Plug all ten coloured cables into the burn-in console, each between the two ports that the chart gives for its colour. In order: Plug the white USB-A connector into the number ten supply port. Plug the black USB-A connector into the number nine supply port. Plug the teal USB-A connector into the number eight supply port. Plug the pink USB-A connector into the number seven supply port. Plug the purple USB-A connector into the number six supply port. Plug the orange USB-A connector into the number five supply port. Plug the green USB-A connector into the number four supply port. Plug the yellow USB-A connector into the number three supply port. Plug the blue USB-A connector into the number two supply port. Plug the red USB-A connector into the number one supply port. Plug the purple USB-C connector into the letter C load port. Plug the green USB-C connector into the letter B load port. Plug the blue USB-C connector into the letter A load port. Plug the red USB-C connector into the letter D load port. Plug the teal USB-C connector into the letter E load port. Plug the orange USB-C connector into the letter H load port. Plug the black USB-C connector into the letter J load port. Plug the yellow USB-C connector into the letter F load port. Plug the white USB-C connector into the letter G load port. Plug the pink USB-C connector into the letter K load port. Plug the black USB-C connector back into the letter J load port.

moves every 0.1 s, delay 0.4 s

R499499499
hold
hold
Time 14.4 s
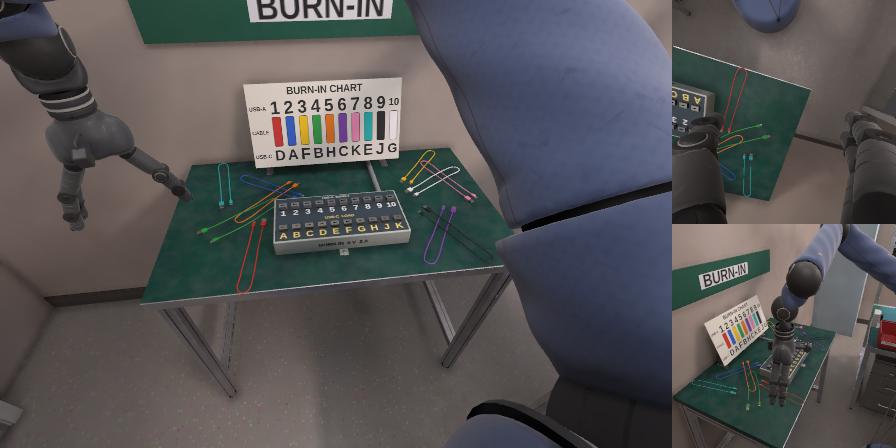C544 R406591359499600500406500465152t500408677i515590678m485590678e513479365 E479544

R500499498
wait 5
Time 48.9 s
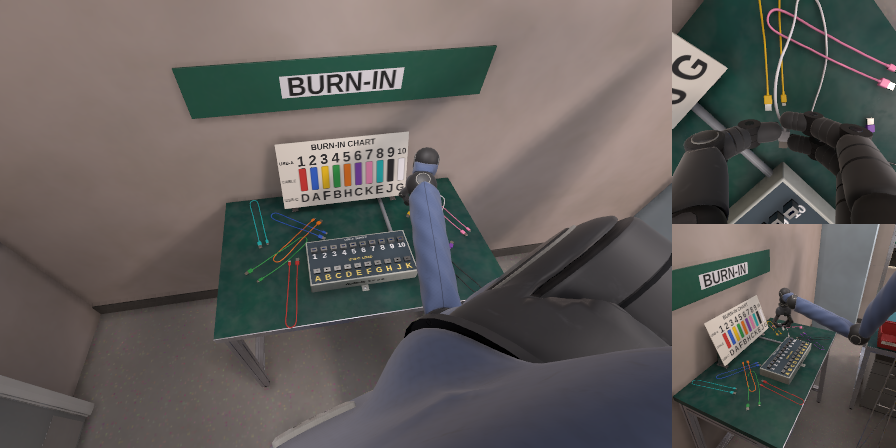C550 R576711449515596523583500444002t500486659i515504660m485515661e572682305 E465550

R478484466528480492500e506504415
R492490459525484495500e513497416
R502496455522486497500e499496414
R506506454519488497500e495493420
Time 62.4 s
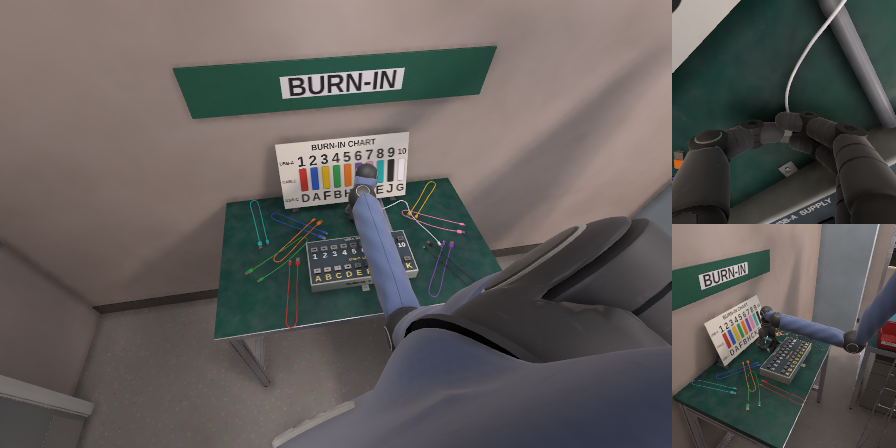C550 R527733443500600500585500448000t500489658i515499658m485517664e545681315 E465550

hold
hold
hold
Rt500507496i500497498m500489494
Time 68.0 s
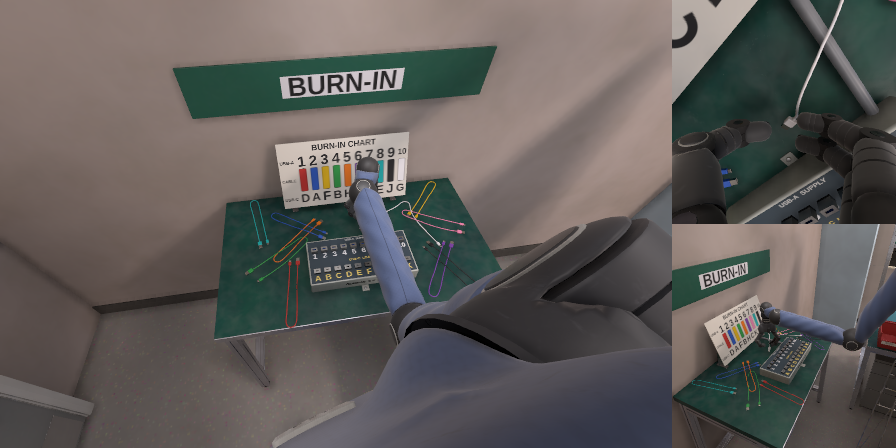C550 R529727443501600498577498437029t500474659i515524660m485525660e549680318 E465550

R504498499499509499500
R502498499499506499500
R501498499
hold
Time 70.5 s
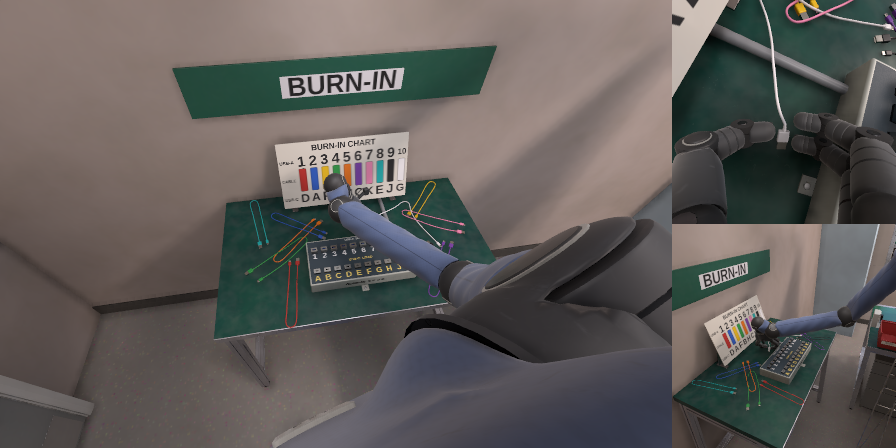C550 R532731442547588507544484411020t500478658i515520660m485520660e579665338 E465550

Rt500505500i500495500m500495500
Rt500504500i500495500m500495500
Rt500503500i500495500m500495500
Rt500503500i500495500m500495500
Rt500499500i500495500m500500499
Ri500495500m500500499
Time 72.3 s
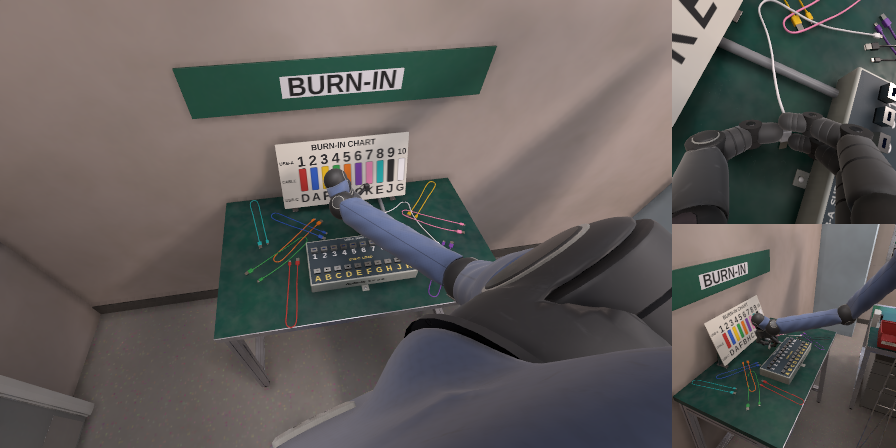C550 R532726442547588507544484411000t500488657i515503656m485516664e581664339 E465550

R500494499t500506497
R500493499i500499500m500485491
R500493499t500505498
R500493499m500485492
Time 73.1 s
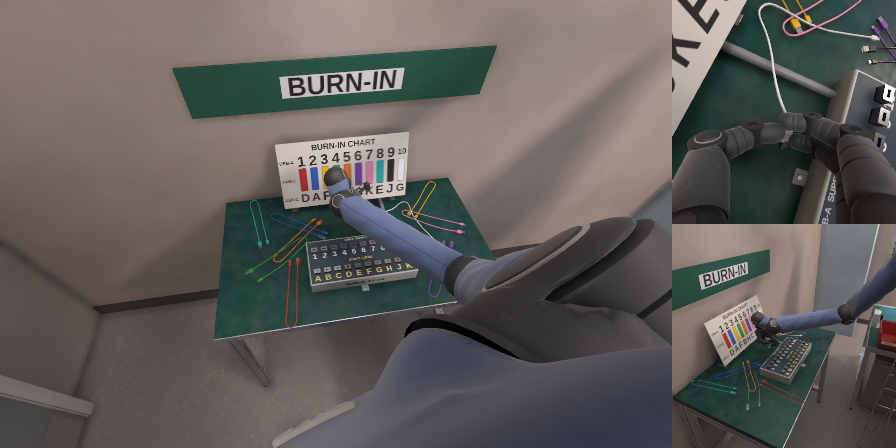C550 R532724442547588507544484412000t500490657i515503657m485517665e582663340 E465550

Rt500505498
R499499499
R499503499
R500508498
R500510498
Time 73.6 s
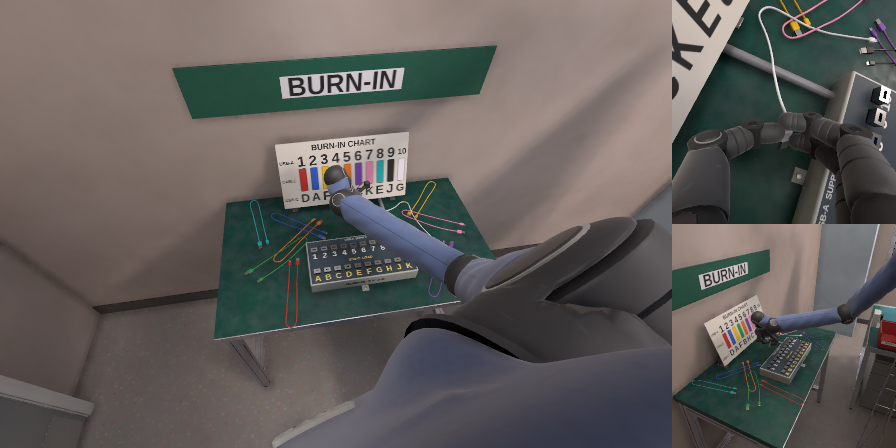C550 R532723442547588507544484411000t500489657i515503657m485517665e582663340 E465550

R499510499
R499510499
R500509498
R500505499t500501499i500504501m500490493
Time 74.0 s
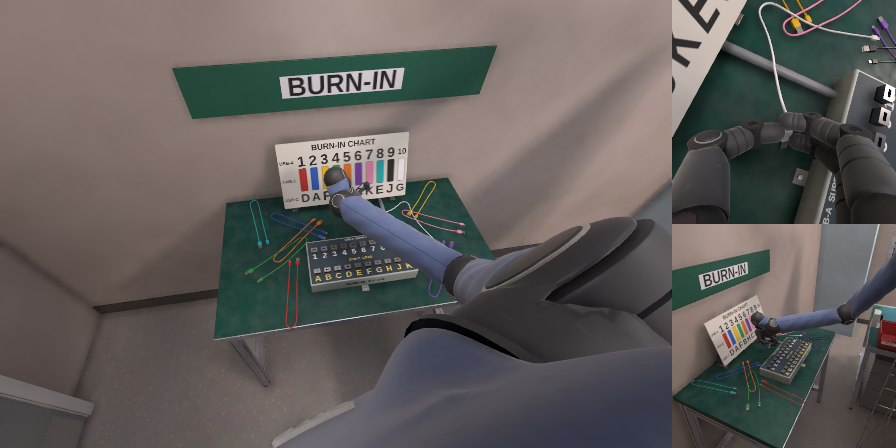C550 R532726442547588507544484411000t500489657i515503658m485517665e581664339 E465550

Rt500494501i500511502m500498495
Rt500489501i500512501m500504496
Rt500490501i500514502m500505497
R500498498i500509501m500505499
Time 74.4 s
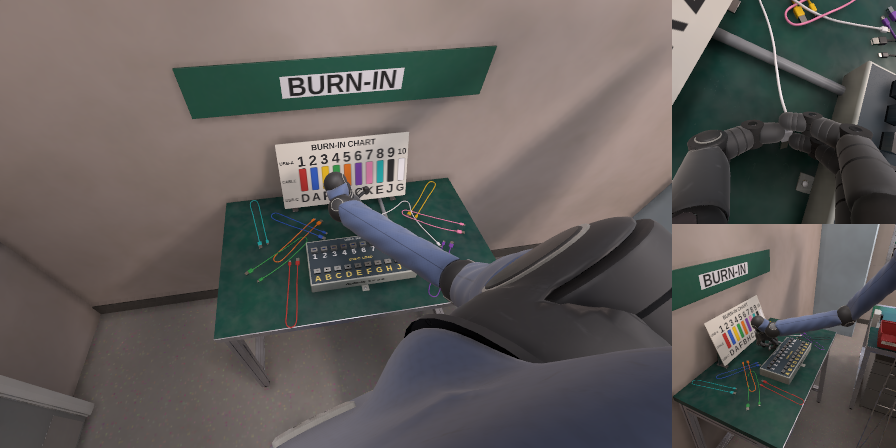C550 R532730442547588507544484411000t500489657i515503658m485517665e579665338 E465550

Rt500498500
hold
hold
hold
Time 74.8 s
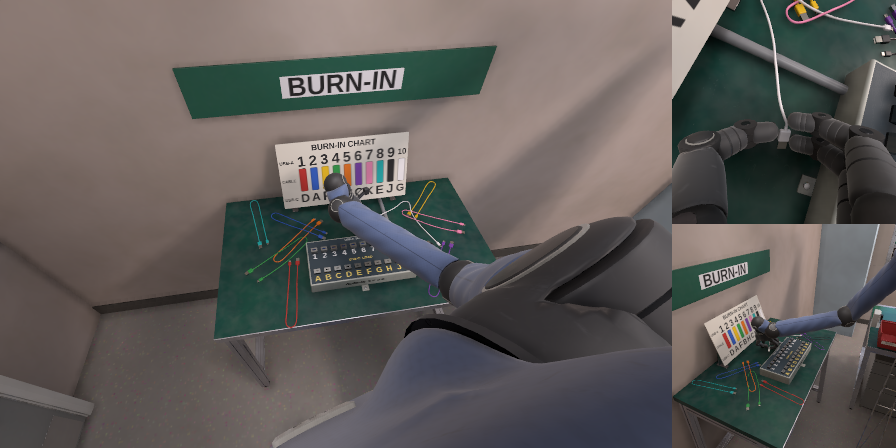C550 R532731442547588507544484411017t500479659i515517660m485520660e579665338 E465550

hold
hold
hold
hold
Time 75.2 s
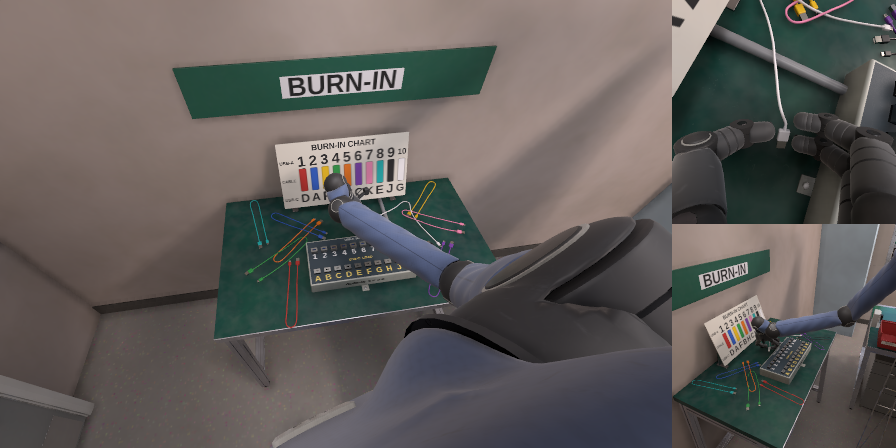C550 R532731442547588507544484411020t500478658i515520660m485521660e579665338 E465550

R500498499501500500500
R500499498504499501500
R501500498507497502500
R500498498500500500500
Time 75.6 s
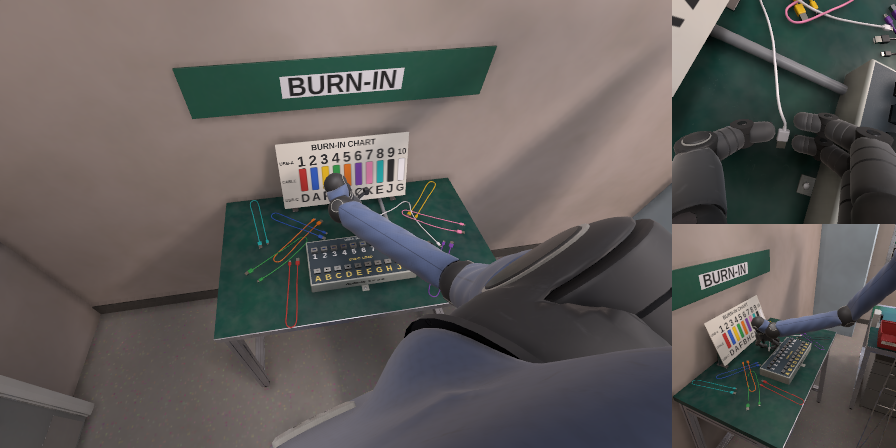C550 R532731442547588507544484411020t500478658i515520660m485521660e579665338 E465550

R500499498m500501501
hold
hold
hold
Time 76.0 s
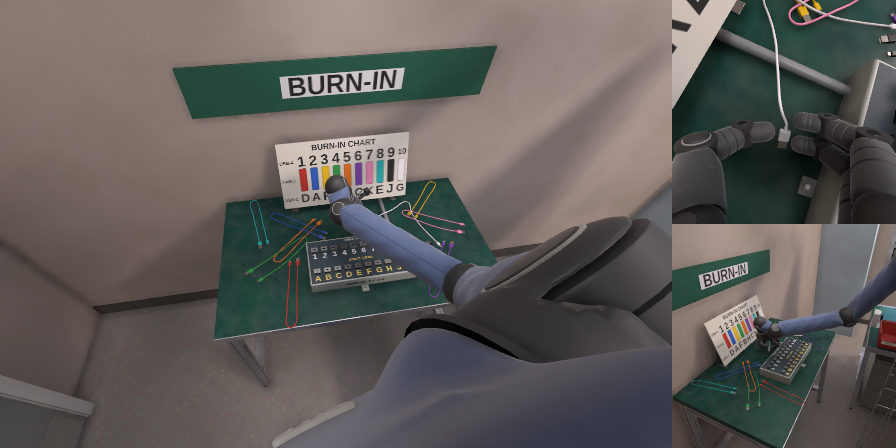C550 R532730443546588510545487412020t500478658i515520660m485519659e580666337 E465550

hold
R501500497506498501500t500502500i500498500m500498500
R502501496511496503500t500505500i500495500m500495500
R502501495509497502500m500496500
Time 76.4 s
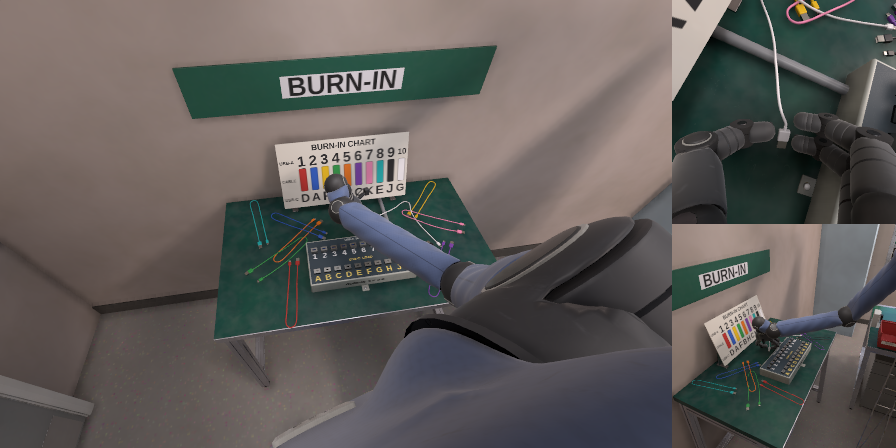C550 R532731442546588509544486411020t500478658i515520660m485520660e580665337 E465550

Rt500504500i500495500m500497501
Rt500503500i500496500m500499501
Rt500500499i500499499
Rt500504498i500496498m500496499
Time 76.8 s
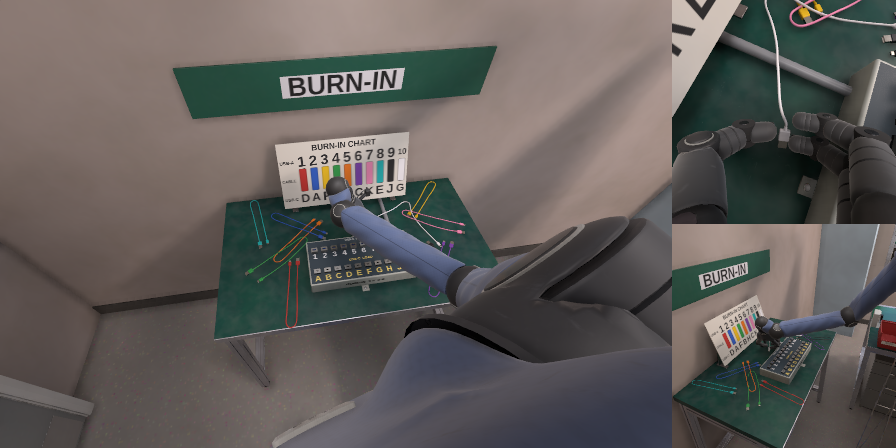C550 R532730443544588517547494412011t500482658i515517660m485514659e584666335 E465550

Rt500508496i500493497m500494497
R501502497500499504500t500505497i500495498m500497498
R502500498496499510500t500497500i500503500m500505500
R502499499494499511500t500490503i500510502m500512502
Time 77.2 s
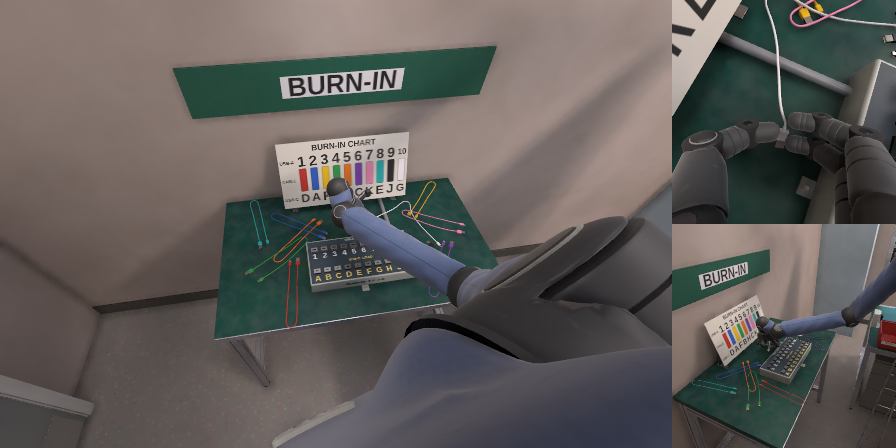C550 R532730443544588517547494412006t500484658i515514659m485511659e584666334 E465550

R502499499494499510500t500490504i500511503m500512503
R500500499496499506500m500508502
R500501499t500497501i500504501
Rm500504501
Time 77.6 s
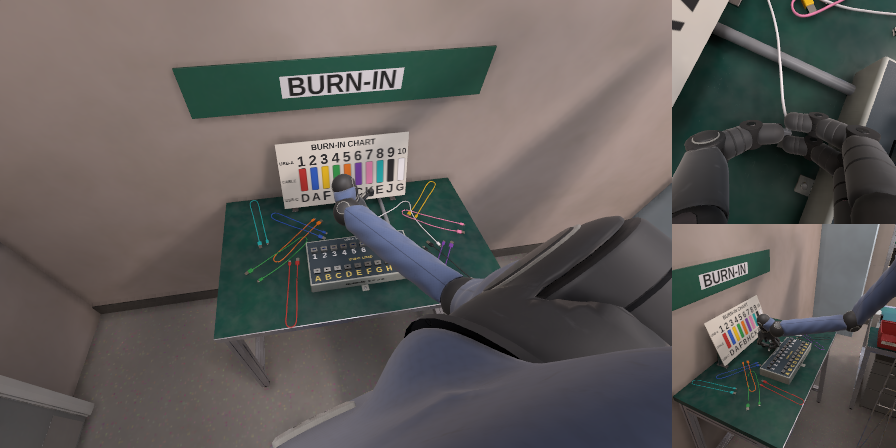C550 R532731442533594511549493413006t500485656i515513658m485513658e576672327 E465550

Rm500504501
hold
Rm500504501
hold
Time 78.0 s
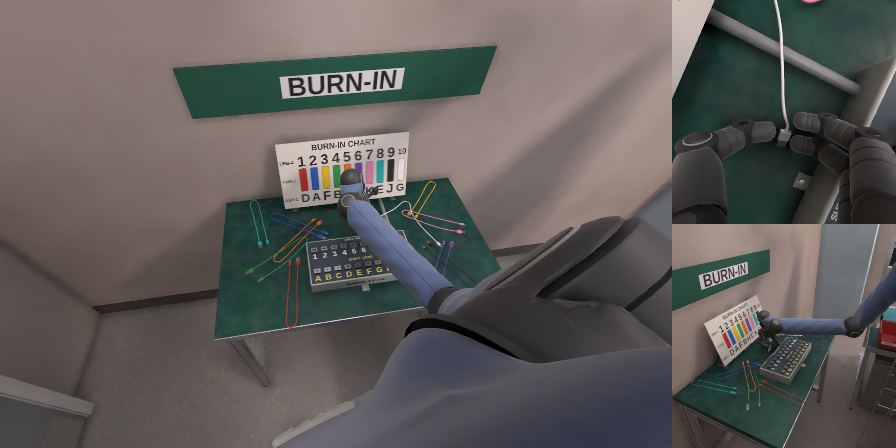C550 R533731442528596507550492414018t500479659i515520660m485519660e572675325 E465550

Rm500504501
R500499497500500500500t500505500i500495500m500496501
R500499498499500499500
R500499498498500499500t500505500i500495500m500495500
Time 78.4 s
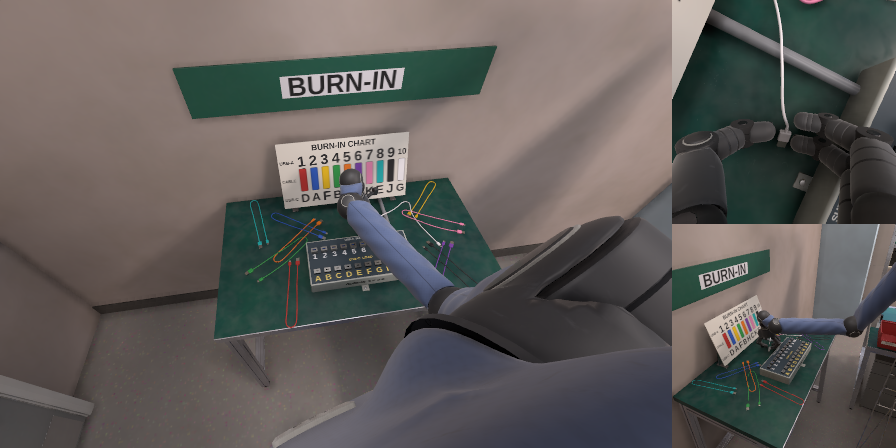C550 R533732442528596507550492414020t500478659i515521660m485519660e572674325 E465550

Rt500504500i500495500m500496500
Rt500501499i500498499m500497499
Rt500506496i500494497m500494497
Rt500510493i500492495m500490494
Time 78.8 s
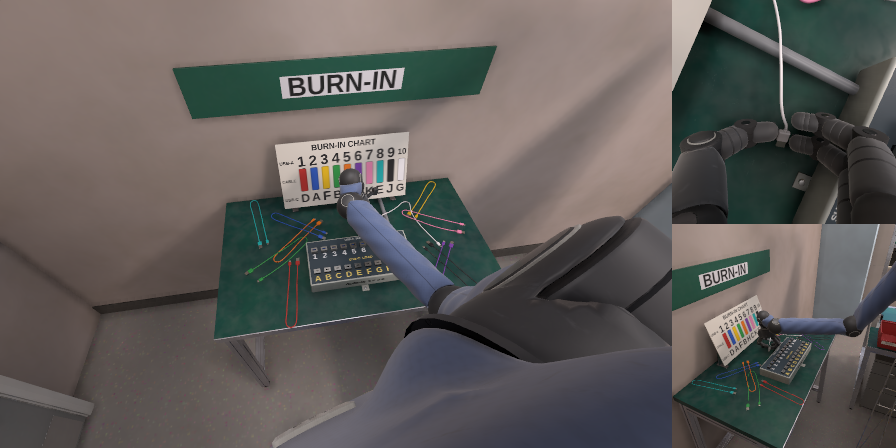C550 R533732442529596505549490414011t500483659i515516660m485516661e572674326 E465550

Rt500510494i500492496m500490495
Rt500509496i500495498
Rt500507496i500497499m500491496
R500495499t500506497i500498500m500492497
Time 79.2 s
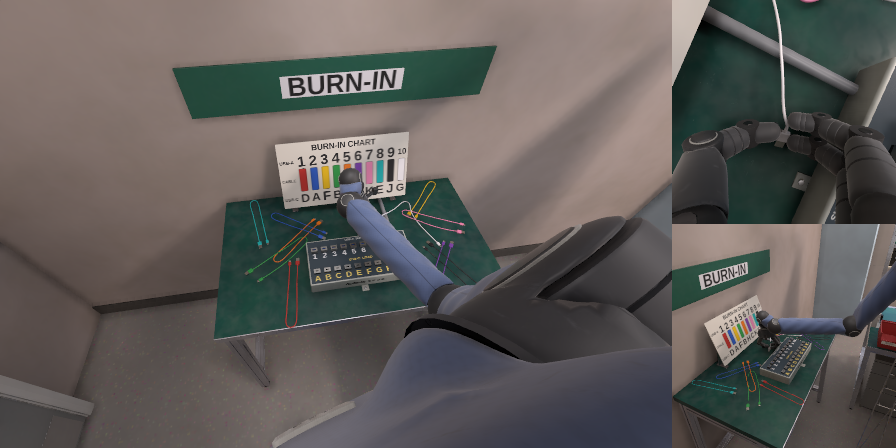C550 R533732442529596505549489414006t500485658i515511658m485515660e572674326 E465550

R500491499t500505497i500499500m500493497
R500487499t500504498i500500501m500494498
R500485499t500503499
R500489499t500502499i500501500m500495498
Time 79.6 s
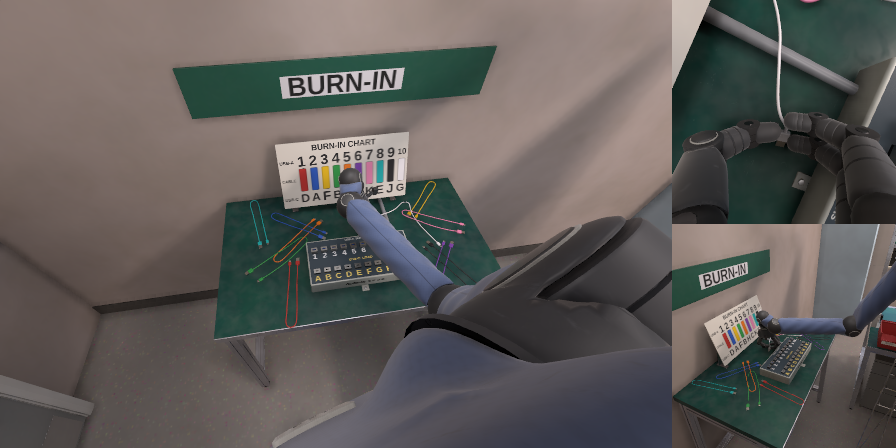C550 R533731442529596505549489414005t500485658i515509658m485515661e572674327 E465550

Ri500501500
Rt500502499
Rm500496498
hold
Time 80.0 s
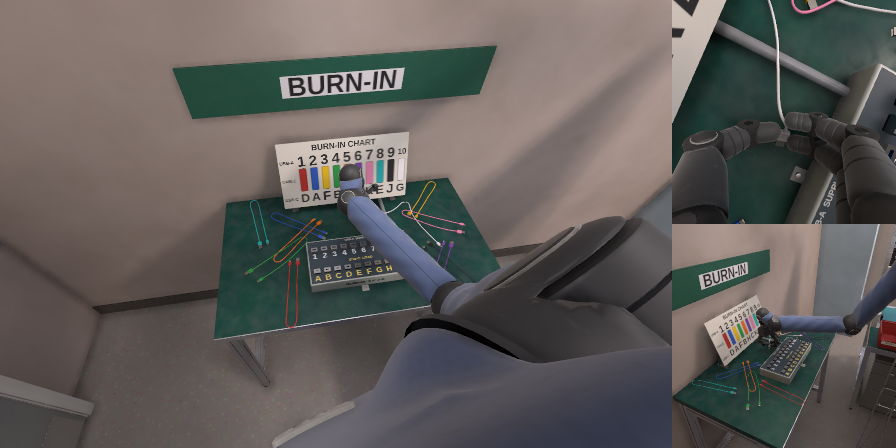C550 R533727442529596505549490414005t500484659i515510659m485514661e574672328 E465550

R499497499t500505497i500498499m500494497
R499496499t500508496i500496498m500492496
R500495499t500509495i500494497m500490495
R500495498
R500493498t500509495
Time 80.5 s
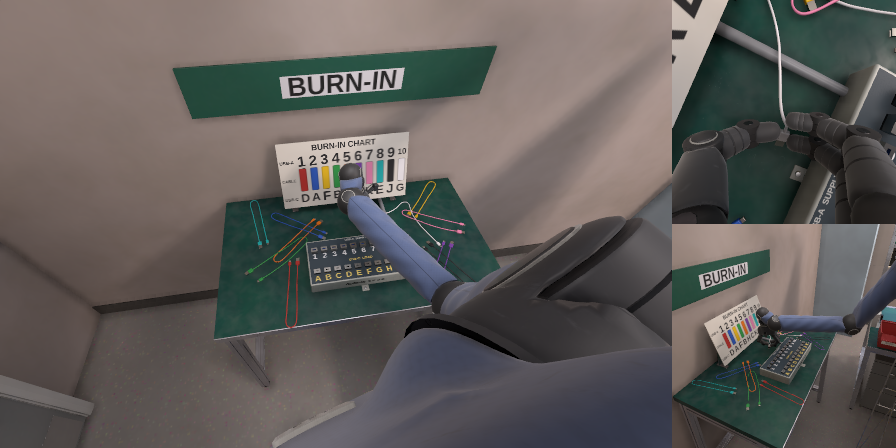C550 R533727442529596505549489414006t500484659i515511659m485514661e574672328 E465550

R500492499
R500490499
R500489499
R500491499
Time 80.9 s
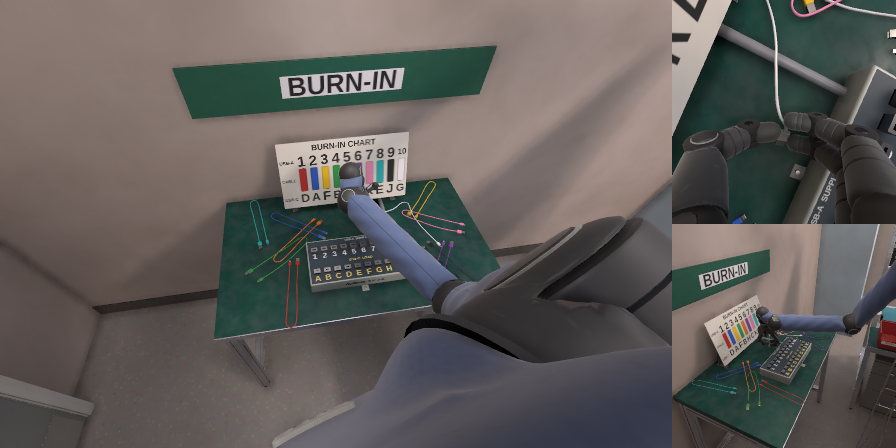C550 R532725442529596505549489414004t500485659i515508658m485514661e575672328 E465550

hold
hold
hold
hold
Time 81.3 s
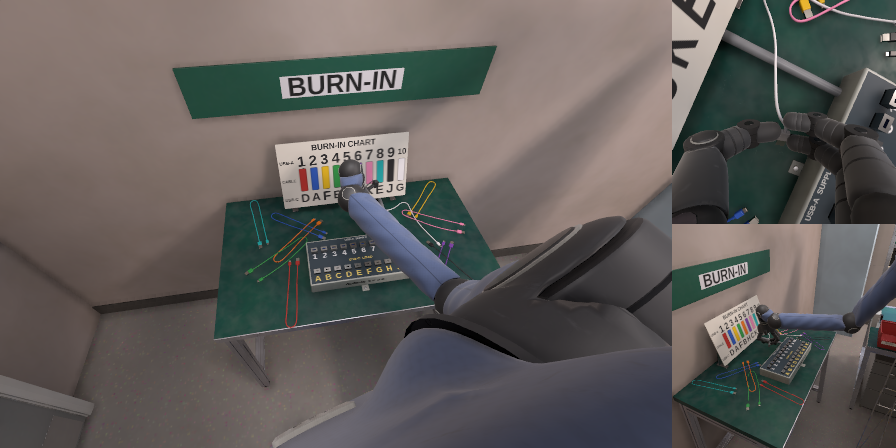C550 R533722442529596505549490414004t500485659i515508658m485514661e576671330 E465550

R500493499
R501487498501499499500
R504476498504493499500
R507468497509486499500
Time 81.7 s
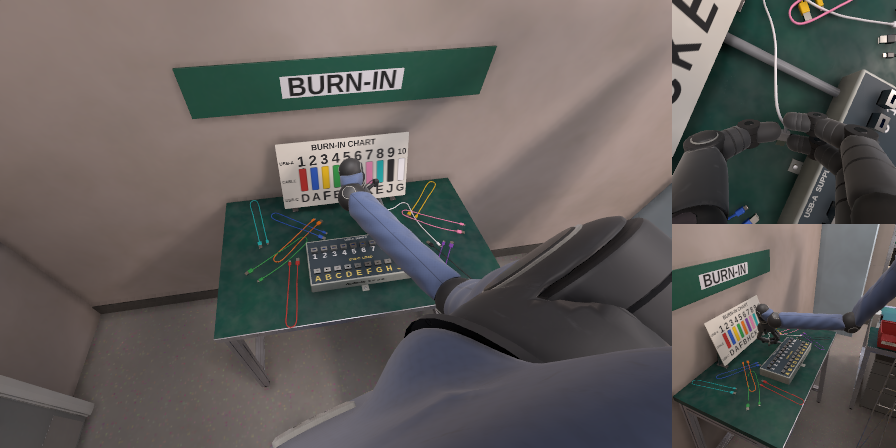C550 R533722442529596505549489414004t500485659i515508658m485514661e576671330 E465550

R513466496516479498500
R515469494521475497500
R518475494523474496500
R521482495523475495500
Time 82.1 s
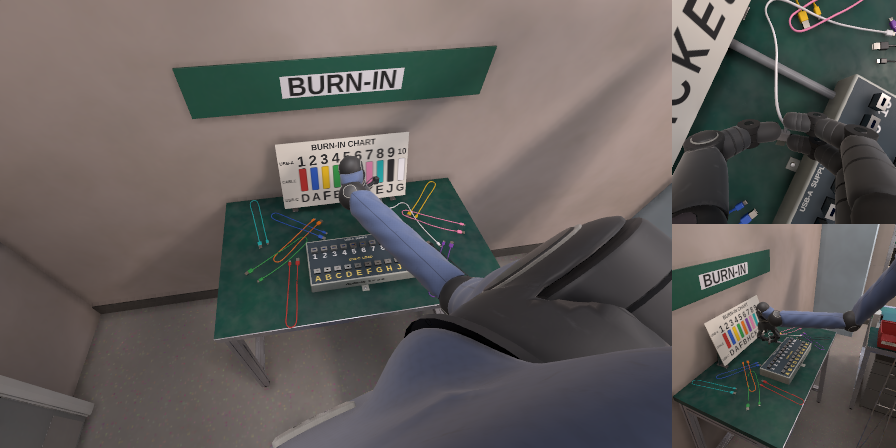C550 R534715442529595511555493417004t500485659i515508658m485514661e584670328 E465550

R523488495523477494500e508522418
R526490491523477492500e508517412
R529491485522476489500e503513408
R530492479519475487500e496510407
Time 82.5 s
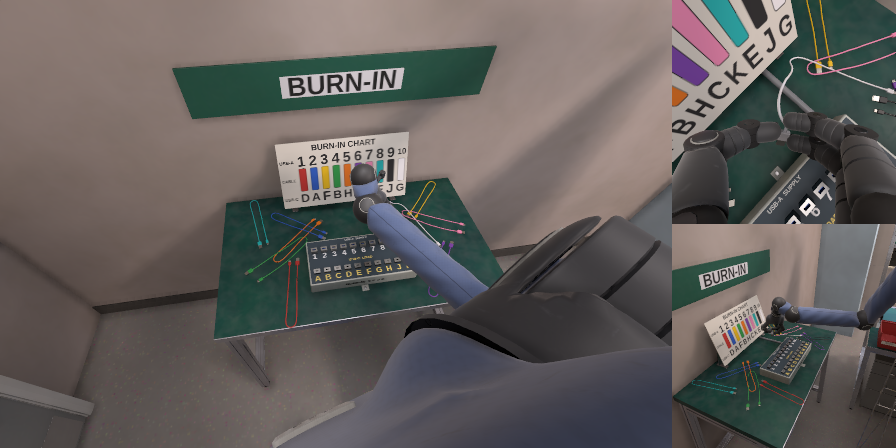C550 R540703442523585547581510443004t500485659i515508658m485514661e598674306 E465550

R525491466514475484500e496504413
R519493456510476480500e504495424
R513507458508480481500e516487440
R508522468506485485500e523484459
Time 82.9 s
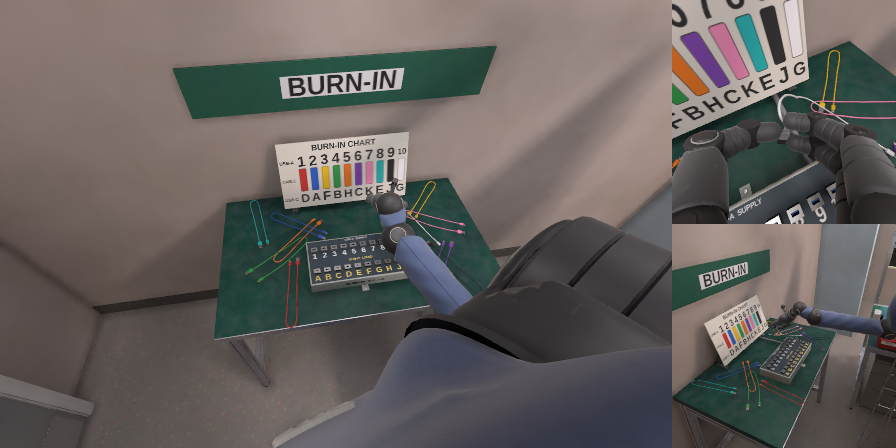C550 R550698439510565575597510478004t500485659i515508658m485515661e599680270 E465550

R505530481505491490500e517488475
R503529490504495495500
R500521495
R499511497
